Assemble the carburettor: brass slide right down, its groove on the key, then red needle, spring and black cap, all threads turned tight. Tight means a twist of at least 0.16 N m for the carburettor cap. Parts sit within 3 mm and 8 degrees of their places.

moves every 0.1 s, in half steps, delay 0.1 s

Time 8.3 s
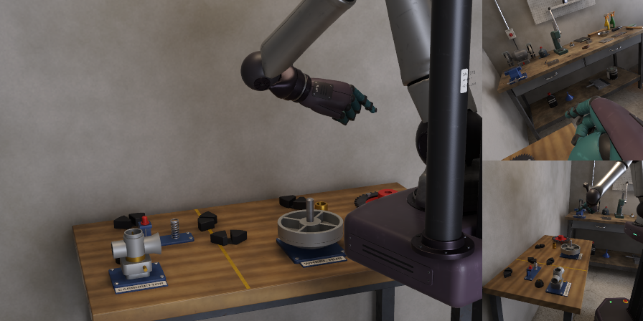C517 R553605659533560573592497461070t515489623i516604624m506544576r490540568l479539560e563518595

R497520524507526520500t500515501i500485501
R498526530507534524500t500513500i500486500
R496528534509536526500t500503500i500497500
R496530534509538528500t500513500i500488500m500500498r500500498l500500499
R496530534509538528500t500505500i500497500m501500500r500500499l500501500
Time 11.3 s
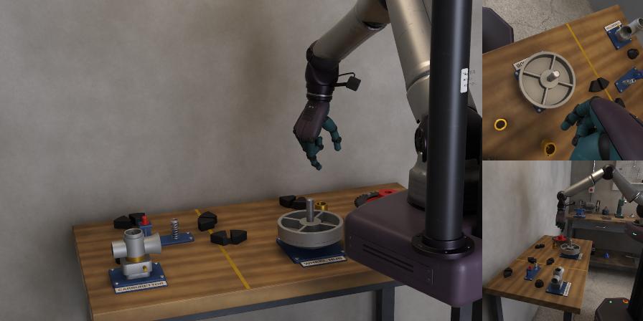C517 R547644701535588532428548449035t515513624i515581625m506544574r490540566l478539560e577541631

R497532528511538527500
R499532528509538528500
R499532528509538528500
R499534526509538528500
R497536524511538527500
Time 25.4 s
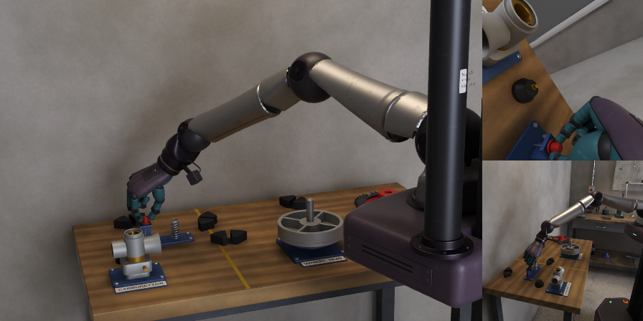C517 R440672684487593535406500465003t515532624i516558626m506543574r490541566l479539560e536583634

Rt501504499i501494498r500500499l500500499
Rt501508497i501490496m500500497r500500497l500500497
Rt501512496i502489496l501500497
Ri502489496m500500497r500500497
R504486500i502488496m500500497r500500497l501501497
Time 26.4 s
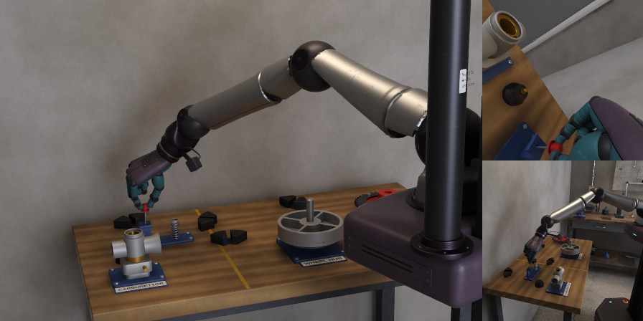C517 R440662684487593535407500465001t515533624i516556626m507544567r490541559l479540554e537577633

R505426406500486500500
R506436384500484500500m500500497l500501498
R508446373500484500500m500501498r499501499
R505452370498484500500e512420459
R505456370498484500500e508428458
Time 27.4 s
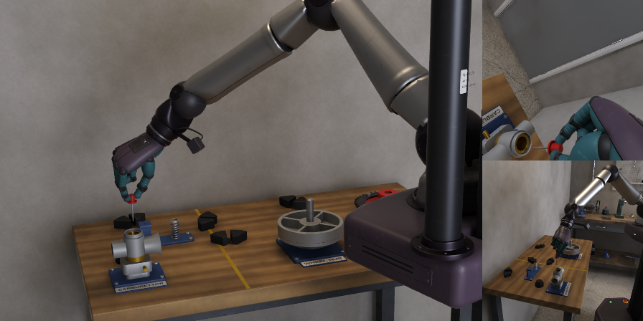C517 R440644641481593532415500447002t515533624i516556626m507545563r490543556l478542551e543546621

R502506496
hold
hold
hold
R502510498502500500500
R502522496504500498500
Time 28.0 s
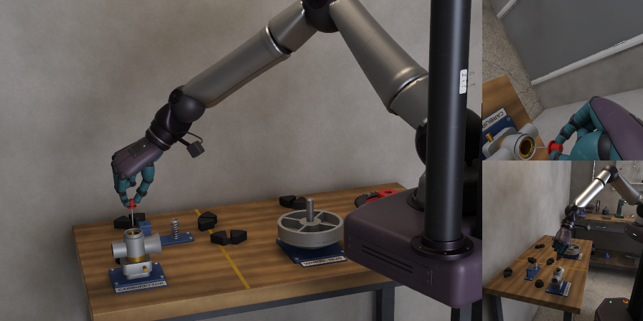C517 R440645640481593531415501447002t515533624i516556626m507545563r490543556l478542551e542547621

R504528496
R504528496
R504532498
R502536500
R502540500
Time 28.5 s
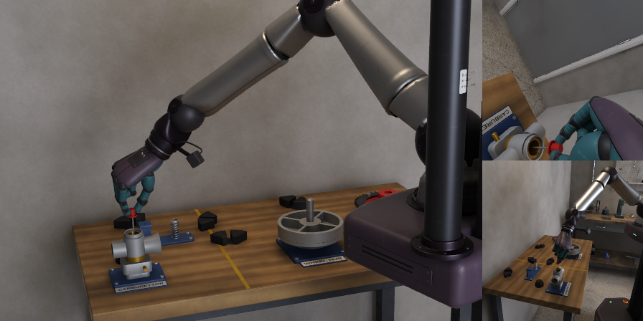C517 R440651640482593533416502447002t515533624i516556626m507545563r490543556l478542551e541549621

R502540500
R504536500
R504530500t501508498i501491497
R504518500t500503499i500497499
Rt500499500i500501500
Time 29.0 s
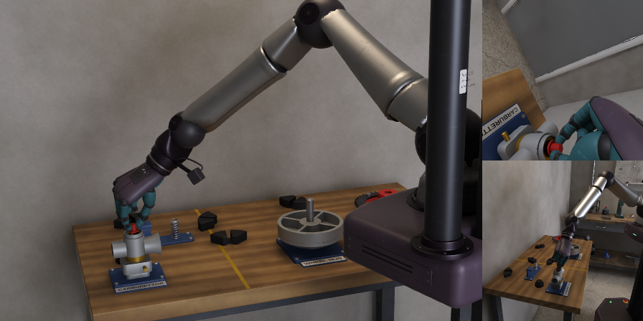C517 R440659640482593533415502447002t515533624i516556626m507545563r490543556l478542551e539555624

Rt500497500i500503500
Rt500495500i499504500
hold
Ri499504500
Rt501495501
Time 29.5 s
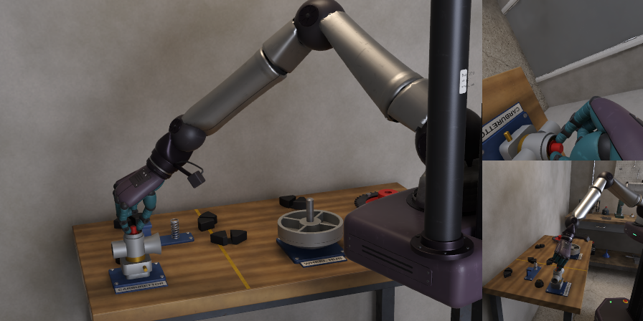C517 R440660640482593533415502447005t514532623i516558625m507545563r490543556l478542551e539556625

Ri500504500
Rt501494501i500505501
Rt500493501i499505501
R504496500t501493501
R504494500t501492501i499505501
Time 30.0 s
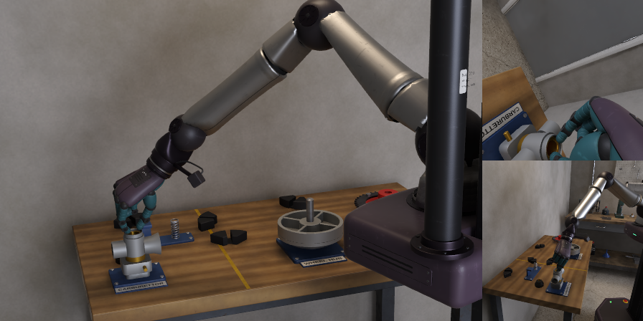C517 R440660640482593533415502447006t515531623i516560625m507545563r490543556l478542551e539556625

Rt500502500
Rt499506500
R502496498
hold
Rt500501500
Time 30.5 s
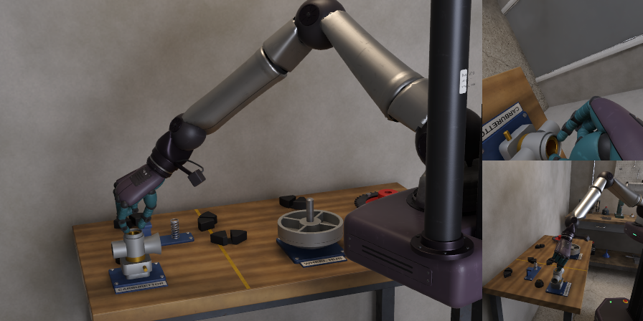C517 R440660640482593533415502447009t515530624i515563625m507545563r490543556l478542551e539555624

Ri499503500m500500502r500499501l500499501
R502488504t501490500i500510500r500498504l500500503
R504470510i500509500m500500505r500499504l500499504
R514466533i500506500m500497506r500499507l501497504
R525478569m500498508l501498505
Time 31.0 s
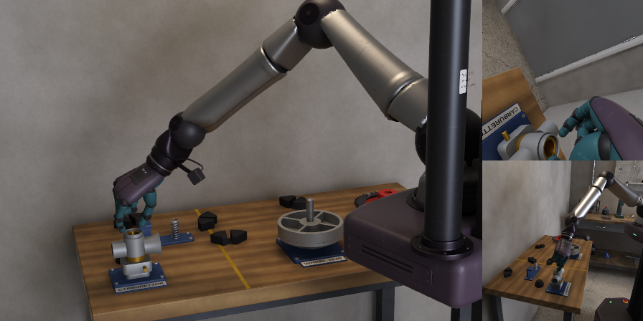C517 R440658640482593533415502447019t515524624i515572626m507545565r490541559l478541554e539554624

R535502602498502500500m500500506r500499505
R540520620r500500502
R542530626498502502500r500500502l500500502
R544536626m499500501r500500501
R544540626498502502500
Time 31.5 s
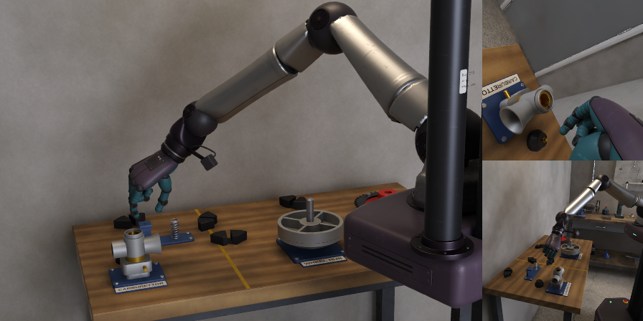C517 R447658660482593532415502447023t515521624i515574626m507544573r490540566l479539559e546560632

R542542624
R540548612498502502500
R533558592
R525562565
R514556533
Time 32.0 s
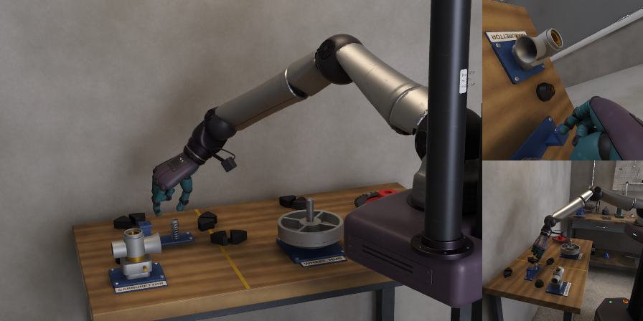C517 R455668685481593531414500448023t515521624i515574626m506543574r490540566l478539560e550577641

R507540512
hold
hold
hold
hold
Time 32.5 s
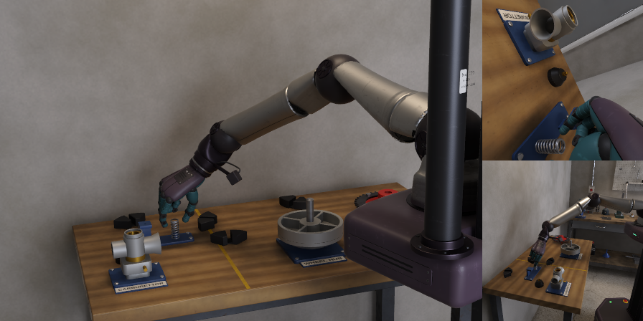C517 R457677690481593531414500448023t515521624i515574626m506543574r490540566l478539560e550586642

hold
hold
R500498498
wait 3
Rt499504501i500494500
R502498500i500493500
Rt500504500
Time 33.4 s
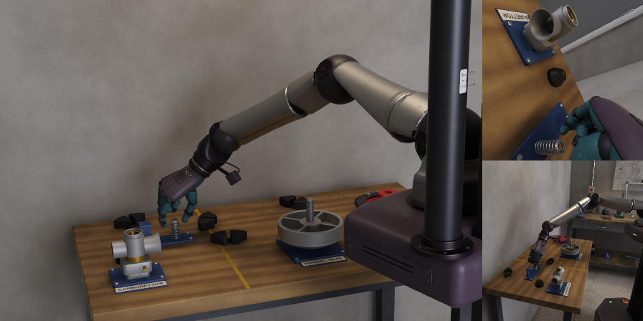C517 R456677689481593531414500448022t515521624i515573626m506543574r490540566l478539560e549586642

Rt500505500i500493500
Rt500505500i500493500
Ri500493500
Rt500505500i501493500
Rt500505500i501493500
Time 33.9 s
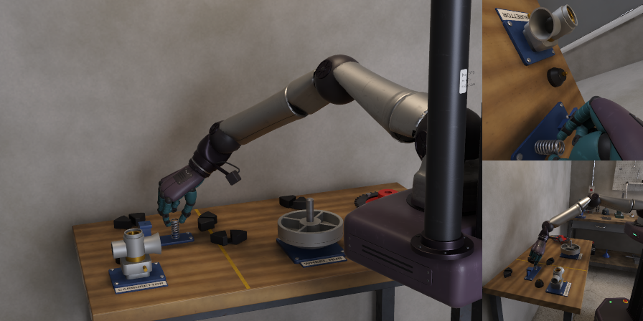C517 R456677690481593531414500448009t515528625i515562626m506543574r490540566l478539560e549586642

Rt501504499i501495498
Rt501508497i502491496m500500498r500500498l501500498
Rt501512496i502487495m501500497r500500497
R502496500l501500497
R502478498500502500500m500500497r500500497l501500497
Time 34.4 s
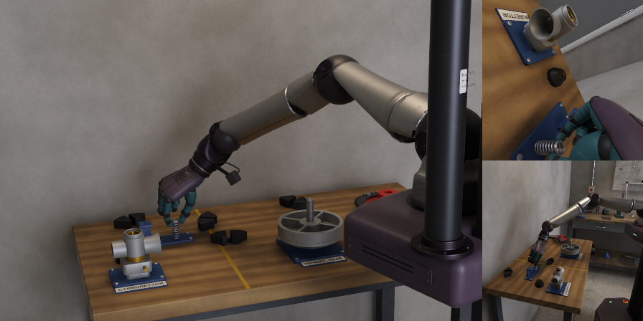C517 R456677690481593531414500448007t515529624i516559626m506543572r490540565l479539558e549586642

R500458492m500500497r500500497
R492436468500506500500m500500497r500500497l500500498e499434488
R483426441500508500500i502489496m500500497r500500497l500500498e497412478
R476422417500512500500e492398466
R471424403500512500500m500500497r500501497l500501498e488400459
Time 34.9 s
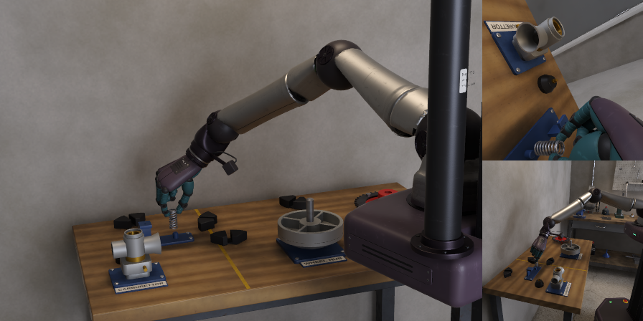C517 R455668686482593532413500451007t515529624i516559626m507544568r490540560l479539555e550576640

R469428397500512500500e483404449
R467430394500512500500m500500497l500501498
R469434391500512500500r499501498
R469436391500512500500
R466438390500512500500t502512497m500501498l500501499
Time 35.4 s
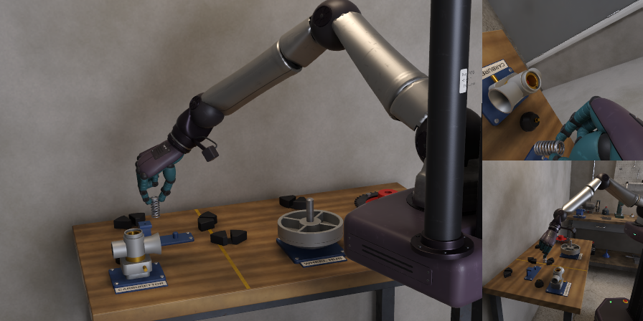C517 R448653664485593533409500459007t515529624i516559626m507544564r490541557l479540552e546555630

R469446391500514500500
R471476403500512500500r500502499
R478508423500512500500
R488532455
R495538478500506500500
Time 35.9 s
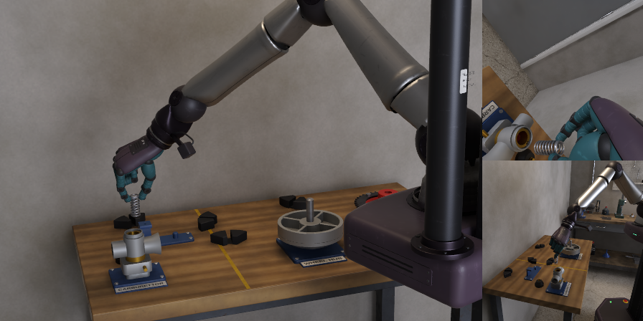C517 R441645643488593535405500467007t515529624i516559626m507545562r490543556l478541551e539543614

R502528494
hold
R504502498500500502500
hold
hold
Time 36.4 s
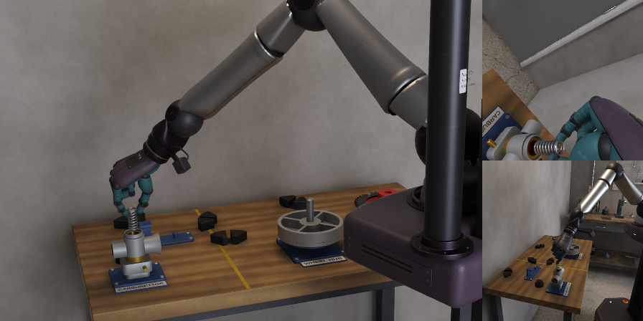C517 R440651640489593535405500470007t516529624i516559626m507545562r490543556l478541551e536545613

hold
R500504500500500498500
R500510500502500494500
R500514500
R502514500
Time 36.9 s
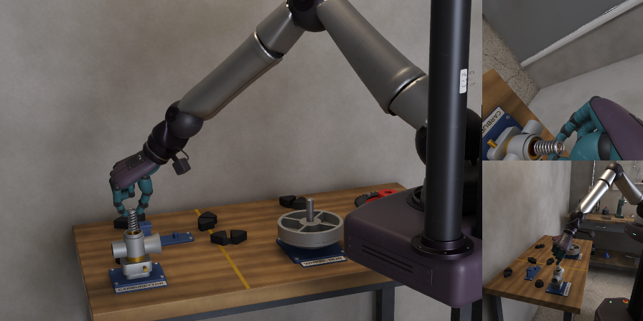C517 R440651640490593535405501470007t516529624i516559626m507545562r490543556l478541551e535545613

R504514500
R504512500
R502508500
hold
hold
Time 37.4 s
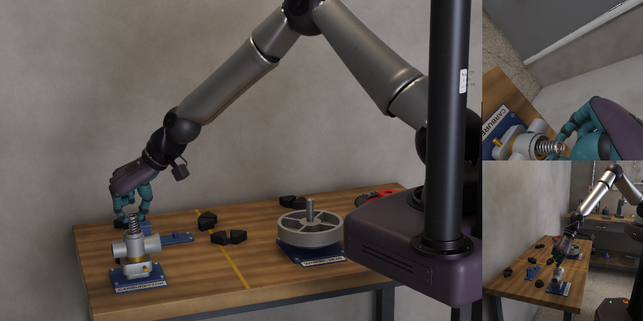C517 R440655640492593535405503470007t516529624i516559626m507545562r490543556l478541551e533547613

hold
R504508500
R504520500
R504526500
R502524500t501509498i501492498
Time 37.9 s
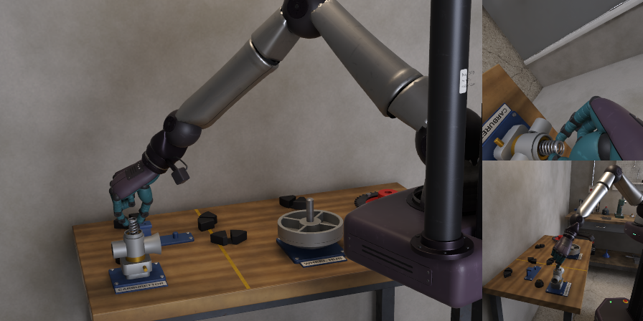C517 R440657640492593535405503470007t516529624i516559626m507545562r490543556l478541551e533548613

R502516500t500503499i500497499
Rt500499500i500501500
Rt500496500i500503500
Rt500495500i500505500
Rt500494500i499509500m500499505r500498504l500500503
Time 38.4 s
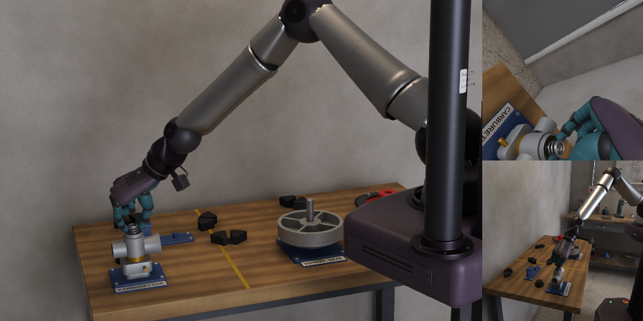C517 R439660640491593535405503470011t515526624i516561626m507545562r490543556l478541551e532550615

Rt500498500i499510500m500499504l500499503
Rt500501500i499511500m500499508r500498507l501498506
R502494498t500498500i500509500m500500504r500500504l500499503
R504472500t500491500i500510500m500500506r500500504l500500503
R504448500i500507500m500500504r500500502l500500502
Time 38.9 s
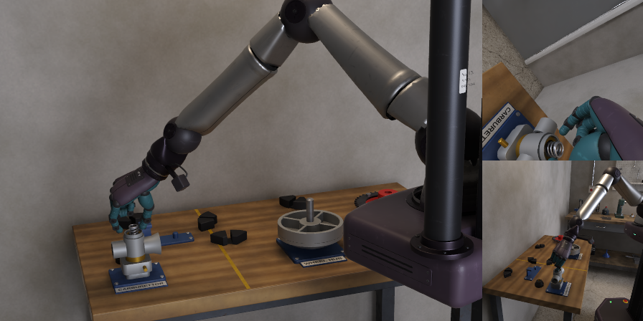C517 R439660640492593535405503470021t515523624i515574625m507543570r490541563l478540556e532550614

R504436500r500500502
R502440500r500500502
R502460500l501500501
R502478500m500500501r500499501
hold
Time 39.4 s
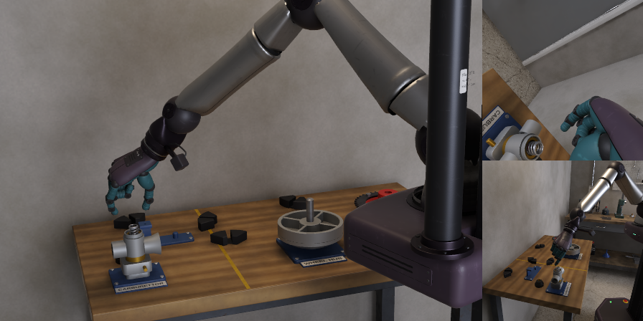C517 R440649640491593535405503470032t515515624i515579625m507543574r490541565l478540559e535544611

Rl500499501
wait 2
Rt500499500i500501501
Rt500494501i502508501m499501511
Rt500484501i505517501m498513534
Rt500478499i506519499m499544547
Rt500480498i506517498m501558538
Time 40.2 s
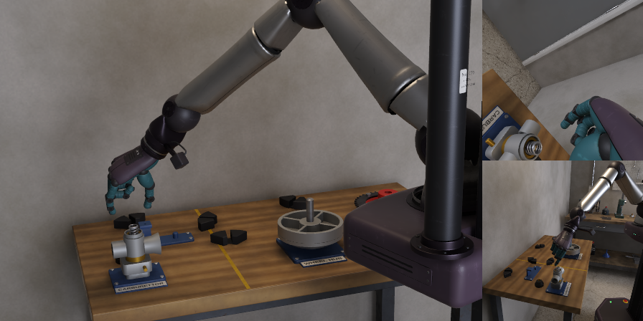C517 R440649640492593535405503470043t515508625i517588626m506544588r490540566l478539560e535543610

Ri504510498m502549517
Ri503506499m501525502
Rm500509499
hold
R502494500t500511501i500490501m500493500
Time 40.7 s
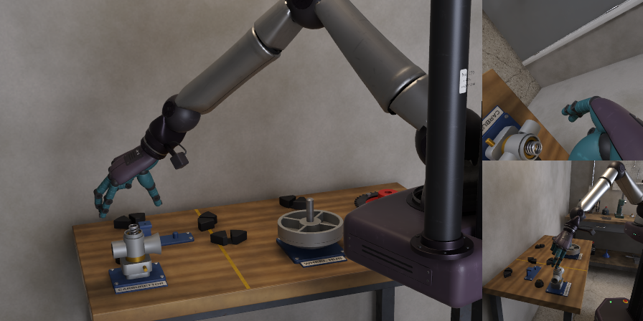C517 R440649640492593535405503470096t515488623i524606624m506605625r490540566l478539560e535543610

R502480502498504500500t500516501i500488501m500488500
R499470510494510498500t500515501i500487501m500488500
R489486529488520499500t500505500i500496500m500490500
R482516545482528497500t500502500i500495500m500495500
R479544555480534497500t500504500i500499500m500499500e452554502
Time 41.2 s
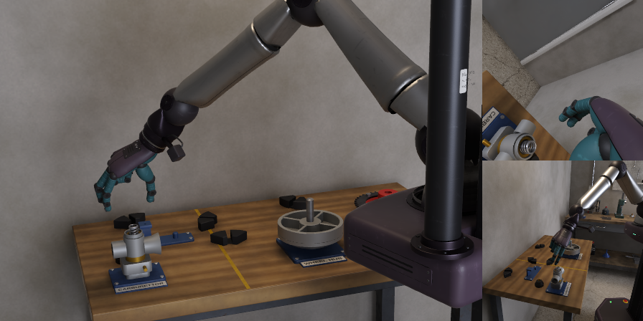C517 R439645642494594533403502475073t515504624i524592626m506592625r490540566l478539560e534542609

R479556557478536499500t500509500i500498500m500499500r500500499l501501498e450564504
R481560555478538501500t500503500m500498500r500501500l501500500e454568508
R483562553478538501500t500498500i500498500m500498500r500500501
R483562553478538503500r500500501l500500501
R483562551478538505500
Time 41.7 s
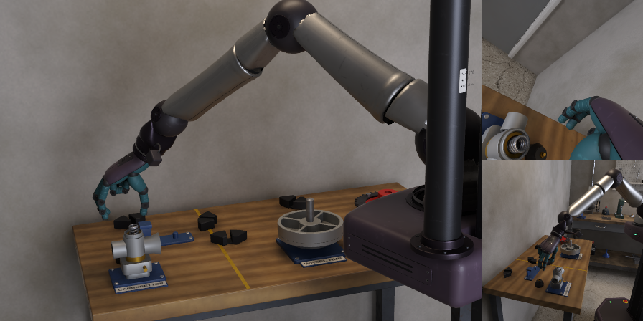C517 R434657653502598517400501501066t515508624i524590626m506589625r490540566l479539559e525555610

R484564547478538505500
R488564541480534505500t500499500
R493558526486526505500
R499546512492516504500
R502526504
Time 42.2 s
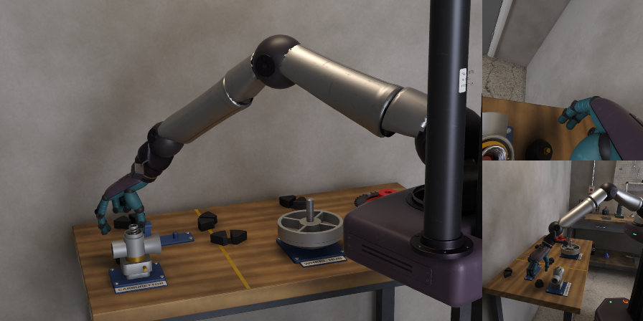C517 R431671662501600501404501527068t515505624i524589626m506589625r490540566l479539560e519572614

R502510500498504502500
hold
hold
hold
R504512500
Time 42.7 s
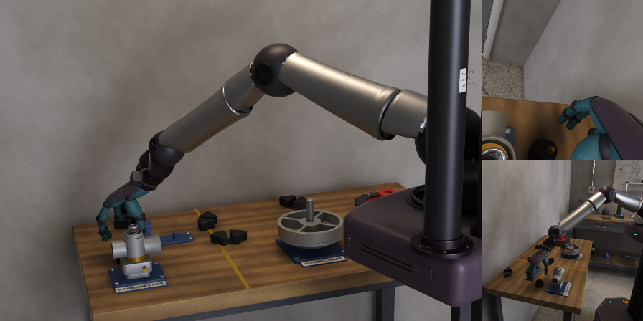C517 R431675663500600500405500530068t515505624i524589626m506589625r490540566l479539560e519575614

R504526498t500503500i500496500m500497500
R504544498t500504500i500499500m500498500r500500499
R504550498t500503500i500497500m500497500r500500499
R504546500502500500500t500504500i500499500m500498500
R504534500t500499500i500501500m501500500r500500501
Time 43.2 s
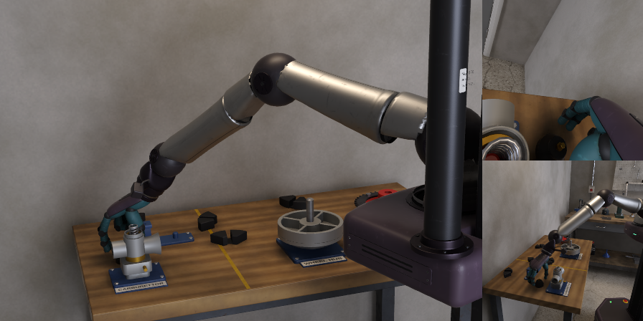C517 R431682662500600500405500530063t515508624i524586626m506586625r490540566l479539560e518579615

R504520500t500499500i500499500m501500500
Rt500499500
Ri500499500
Rm499500500
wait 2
Rt500505500i500496500m500495500
hold
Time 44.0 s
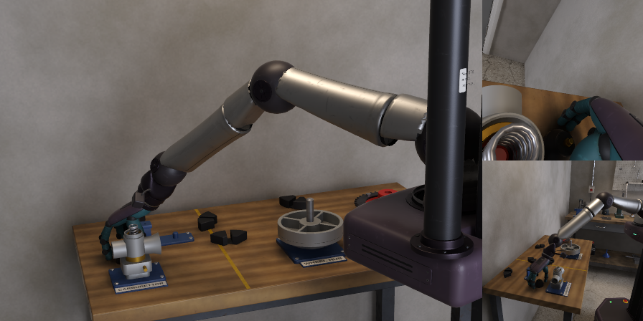C517 R431686663500600500405500530062t515508624i524585626m506586625r490540567l479539560e518583616

Ri500496500m500495500
Rt500504500i500495500m500495500
Rt500504500i500495500m500495500
Rt500504500i500495500m500495500
Rt500504500i500494500m500495500
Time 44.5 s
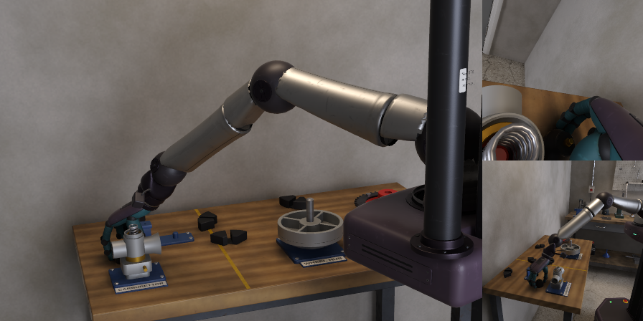C517 R431686662500600500405500530047t515515624i524578626m506577625r490540567l479539560e518583616

Rt500504500i500494500m500495500
Rt499500500i500494500m500499500
Rt500504499i500498499m500498499r500500499
Rt501512498i499496499m500495498r500500497l500500498
Rt502520496i499493498m500492497
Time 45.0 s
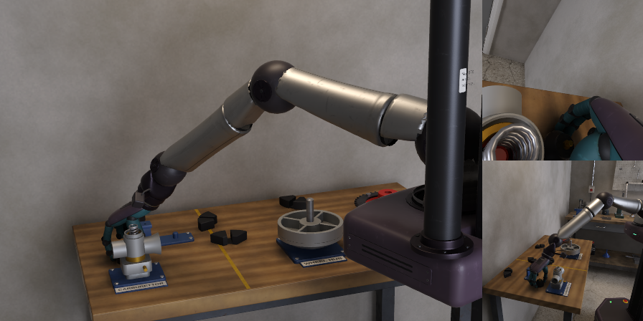C517 R431686662500600500405500530042t515516624i524573626m506574625r490540566l479539560e518583616

R502486500500496500500t502520496i499491498r500500497l501500497
R502466498500492500500i499490498m500491498r500500497
R504444496500482500500r500500497l501501497
R506428492500468500500r500500497
R509424488500458500500r500500497l500500498
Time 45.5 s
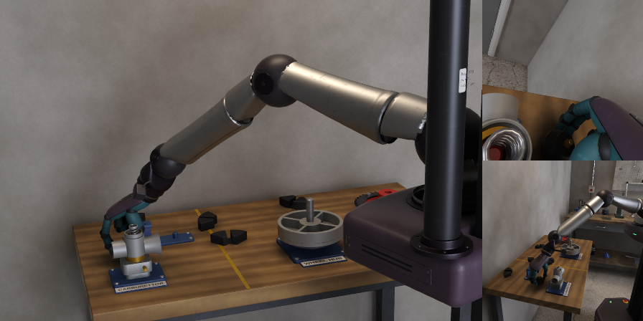C517 R431680662500600501403500524040t515518624i524573625m506573625r490540561l479540555e519580617

R511422481498452500500l500500498
R515424473498452500500r500501497l500500498
R516426467498452500500
R518428463500452500500l500501498
R522430459500452500500
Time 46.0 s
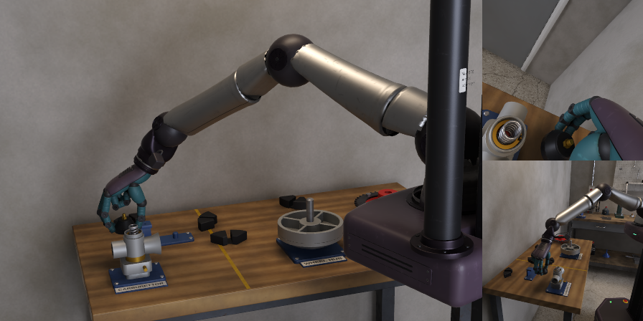C517 R433665657500600500401500489040t515518624i524573625m506573625r490541558l479540553e525572621

R522432457500452500500r499501499
R524434455498452500500
R524436453498452500500
R524438451498452500500m500491497r500502499l500501499
R524456453500452500500
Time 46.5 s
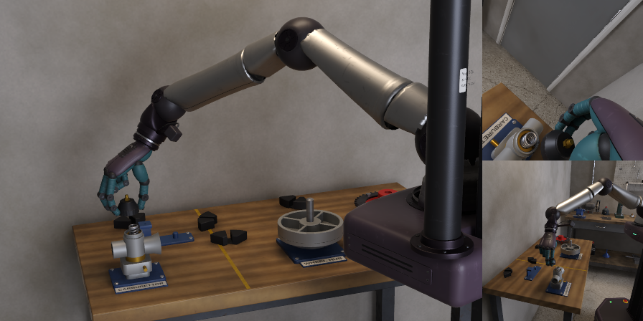C517 R437651648500600500411500455040t515518624i524573625m506573625r490542557l478541551e530564622

R520486459500452500500
R516518469500456500500
R511538481498464500500
R506536492498476500500
R504524498
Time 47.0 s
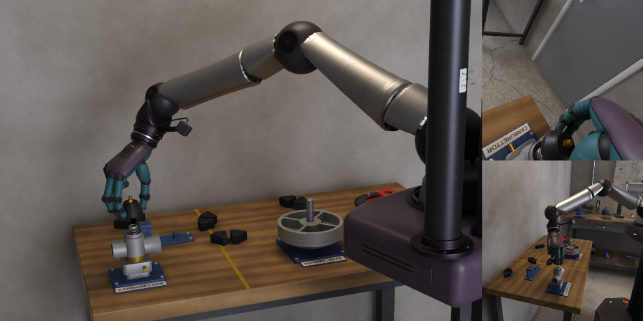C517 R440651641500600500429500429039t515518624i524573625m506573625r490543556l478542550e530566623

hold
R504500500500498500500
hold
hold
R502510500
R502522500502500500500e494512494
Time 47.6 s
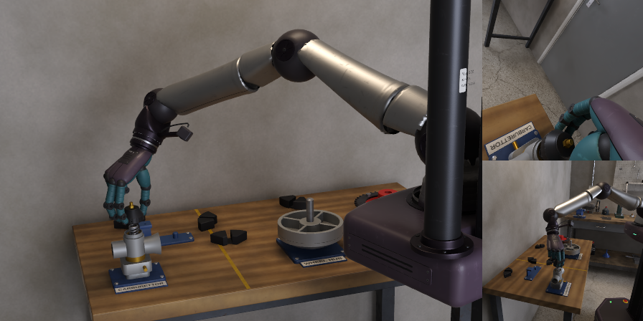C517 R440653641500600500432500426039t515518624i524573625m506573625r490543556l478542550e528570623

R504530500e492516496
R504528500502500502500e492514498
R504526500
R504522500
R502516500
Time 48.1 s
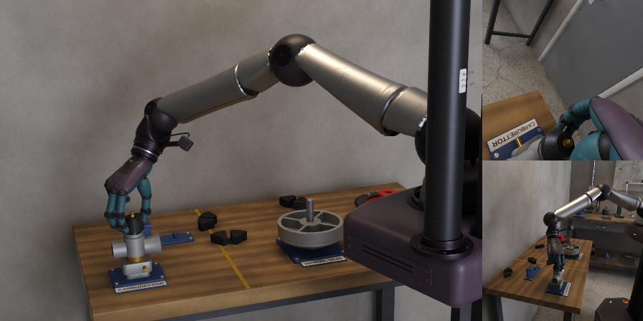C517 R440659641500600501432500426039t515518624i524573625m506573625r490543556l478542550e527572623

hold
hold
hold
hold
R504500500500542500500
R502500500500584500500
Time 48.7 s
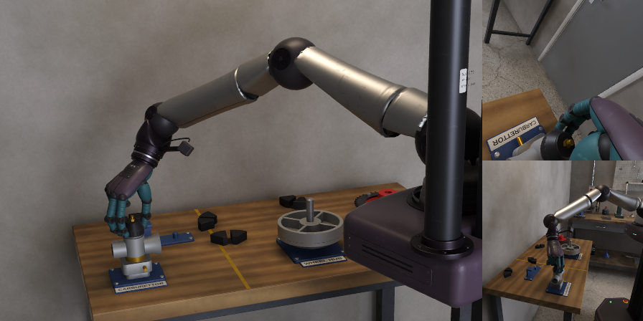C517 R440661641499600501432500426039t515518624i524573625m506573625r490543556l478542550e527574623

R504498500502616500500
R504500500502626500500
R504500500500628500500
R504502500500626500500
R506502500500616500500
